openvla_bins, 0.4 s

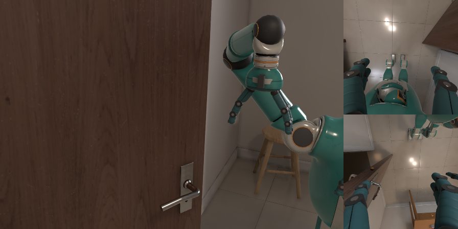R 228 21 959, -2 95 31, 91 15 -39, 126, tips 0 -75 146, 12 74 147, -12 74 147. L 468 192 856, -1 93 38, -91 -17 38, 126, tips 0 75 145, 12 -74 147, -12 -74 147. Camera 1573, 1 -93 -38

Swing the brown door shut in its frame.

76 144 81 100 135 158 255 128 128 128 128 128 128 128 128 128 128 128 128 128 128 128 255 128 128 128 128 128 128 128 128 128
